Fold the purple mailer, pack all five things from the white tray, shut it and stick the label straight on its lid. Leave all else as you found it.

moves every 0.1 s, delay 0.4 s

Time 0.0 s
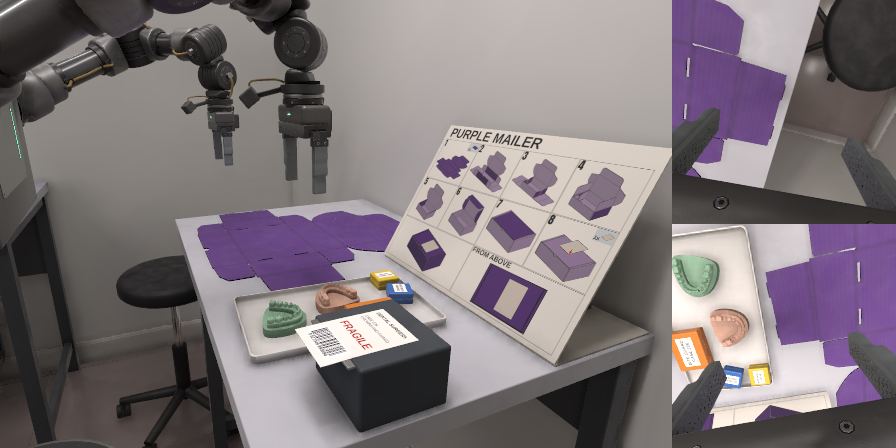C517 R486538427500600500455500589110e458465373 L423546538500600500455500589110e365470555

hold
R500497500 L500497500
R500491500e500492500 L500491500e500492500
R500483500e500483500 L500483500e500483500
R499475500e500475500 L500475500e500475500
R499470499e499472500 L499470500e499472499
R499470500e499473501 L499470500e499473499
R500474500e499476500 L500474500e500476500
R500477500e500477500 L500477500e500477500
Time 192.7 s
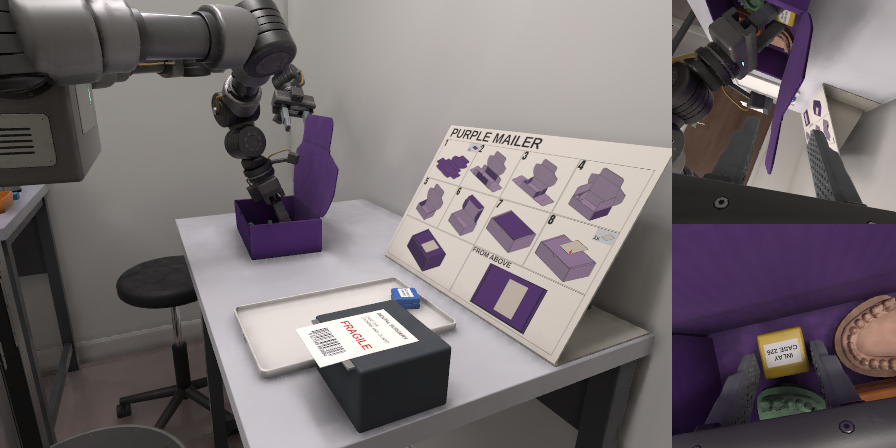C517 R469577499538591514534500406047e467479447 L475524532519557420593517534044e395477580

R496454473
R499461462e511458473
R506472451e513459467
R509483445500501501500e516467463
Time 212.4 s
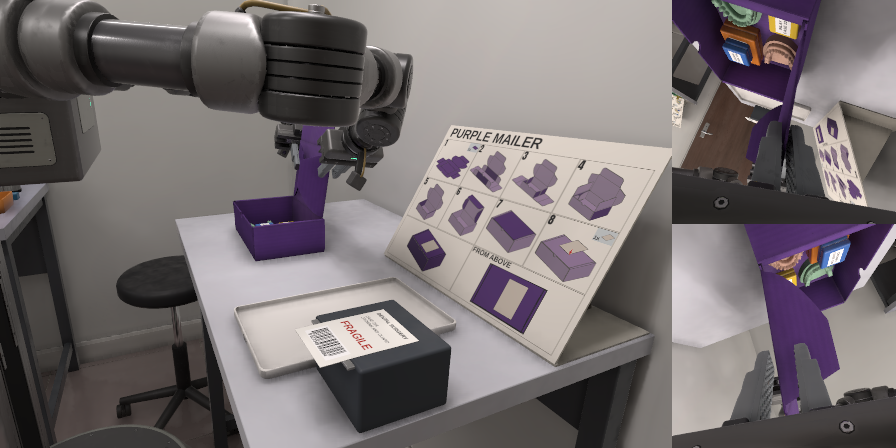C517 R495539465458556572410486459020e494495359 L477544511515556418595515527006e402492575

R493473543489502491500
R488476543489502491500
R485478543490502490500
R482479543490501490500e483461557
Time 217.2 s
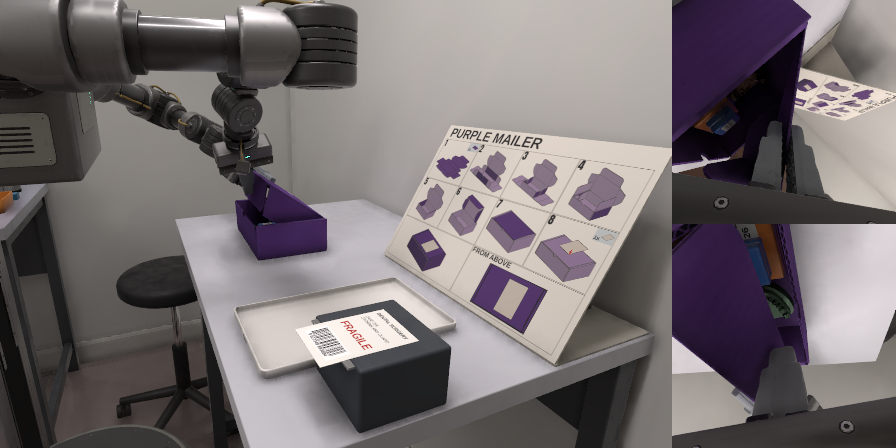C517 R450554482495584554409518463000e494488400 L460554504573536442552416514006e364514587

R490492496e499487510
R495479498500500502500e501476503
R502473500498500504500 L499502499500501500500
R513475505497500506500
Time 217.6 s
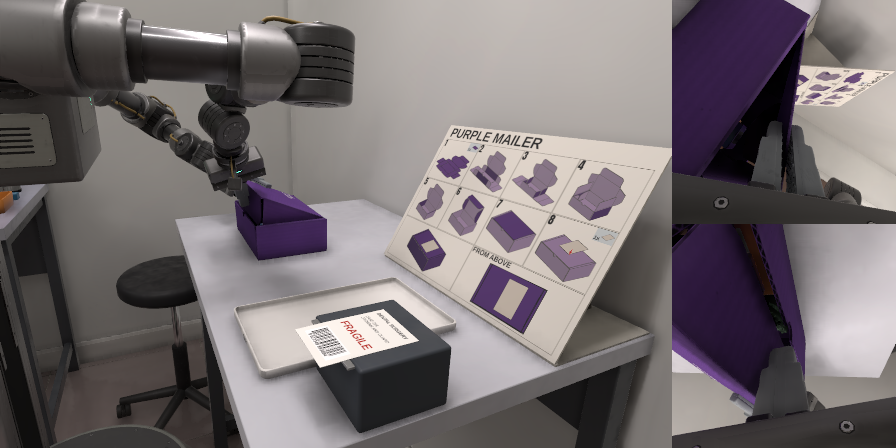C517 R448560482501583556411526464000e493493403 L458557503579525444535407507006e360521585

R522481508497500507500 L499501499500501500514
R529494510497500507500
R529502510498500506500 L499502499
R519507507499500504500 L499501502
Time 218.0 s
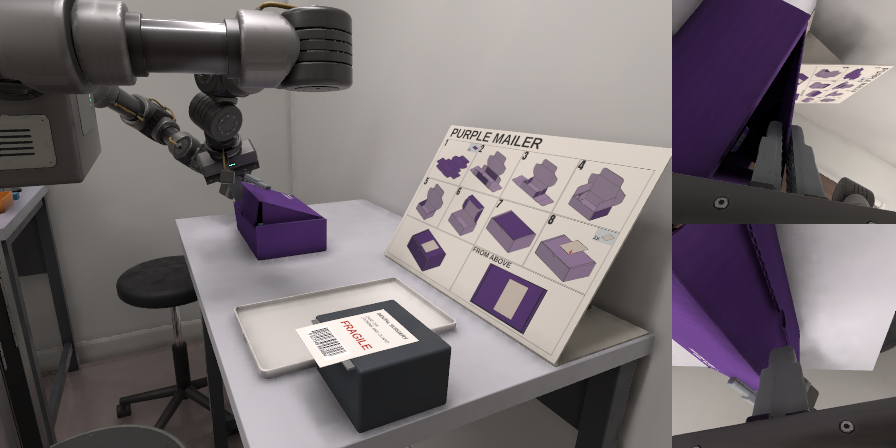C517 R445554481500583556410525464000e493486404 L458558503579524444533406505006e360522585

R507507503 L497499507
L491498517
L485498525
L481498531e471479507
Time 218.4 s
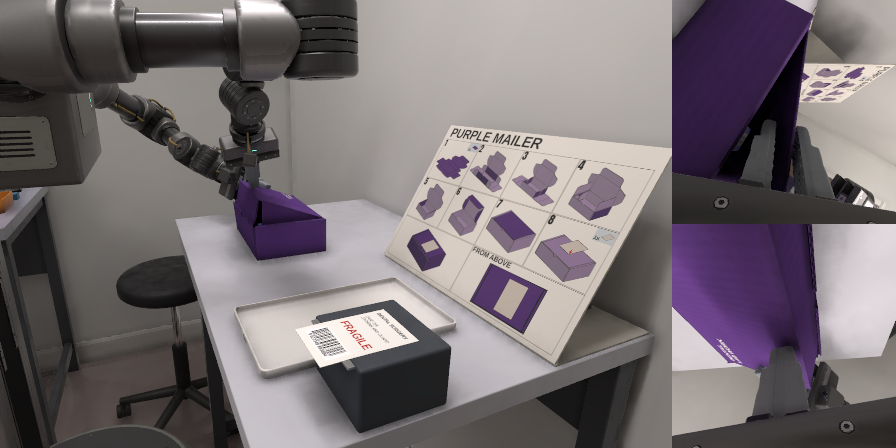C517 R455550484493585553408516463000e494485398 L457559503579524444533406505020e360523585

L481496532
R500502500 L482488534
L485482533
R500501499499500500500 L491483523
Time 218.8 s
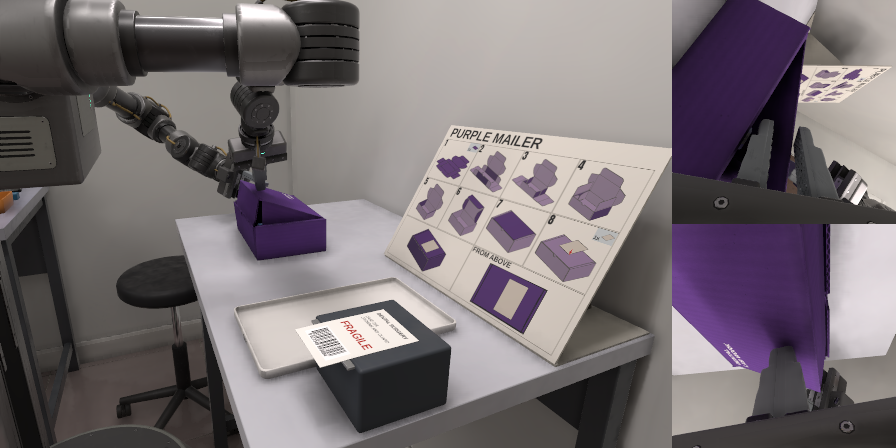C517 R457551485491584553408514463000e495487396 L454558508579524444533406505020e355520586

hold
L500498500
hold
hold
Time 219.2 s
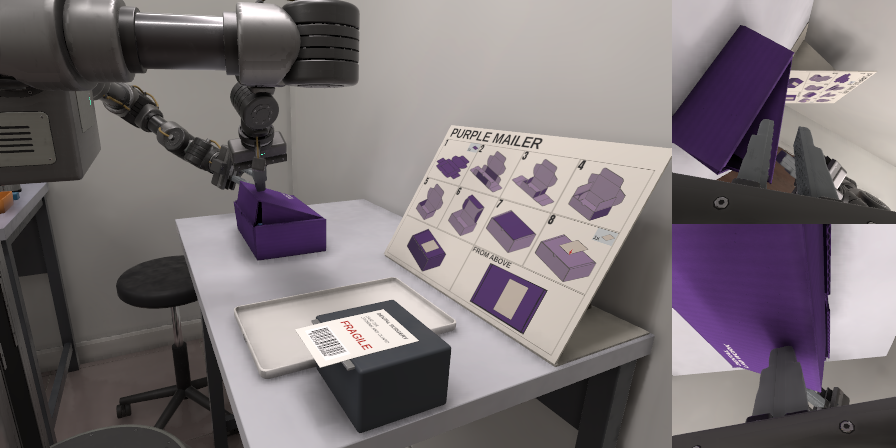C517 R457552485492584553408514463000e495487396 L447554521579524444533406505020e343510589

hold
R498509499 L503496503499497507500
R496516498 L506492507498494513500
R495520498 L509489510498492517500
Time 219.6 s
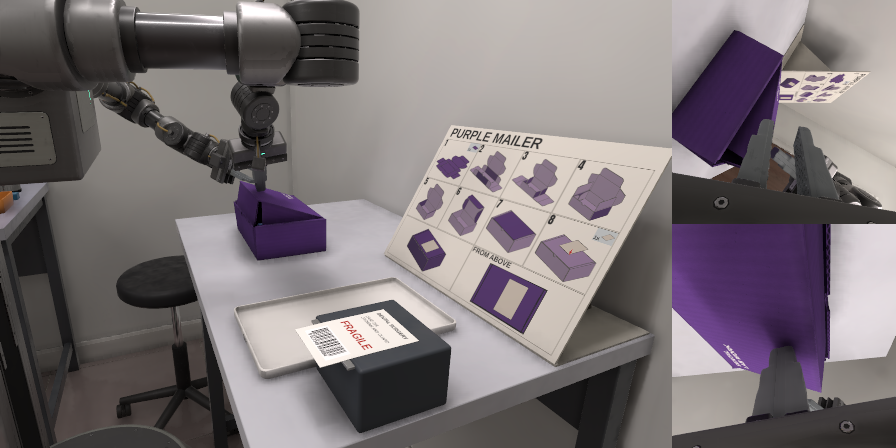C517 R457552485492585552408514463000e495486397 L447552523579524443533406505020e341508589

R496517498 L509490510498491518500
R497515498 L508489509497491518500
R498512499 L508488509497491518500
R498511499 L508489509497492518500
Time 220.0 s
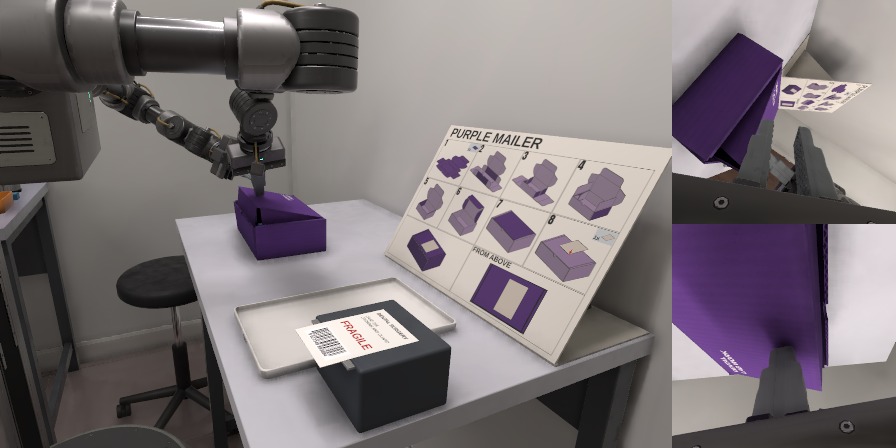C517 R456555485492585552408514463000e494488397 L448550525579532447542410508020e341506590

R498509499 L509489509498492518500
R498508499 L509489509498492518500
R498506499 L508489509498492518500
R498504499 L508489509497492518500e529476500
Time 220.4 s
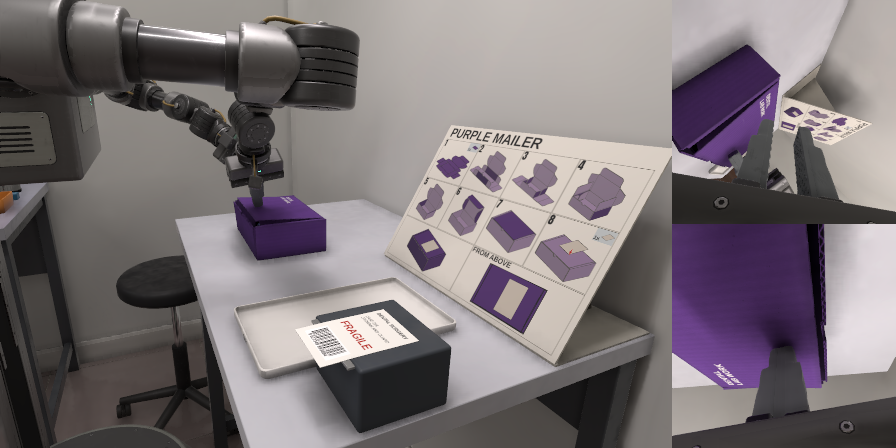C517 R455561484492585552408514463000e494494397 L451546528575548454560422518020e345500591

R499500499 L508490509498493517516e529476499
R499491499 L508493501504500513500e533480497
R502480497500500500530 L509496493510509507500
R514471488e505474482 L510499487514515503500
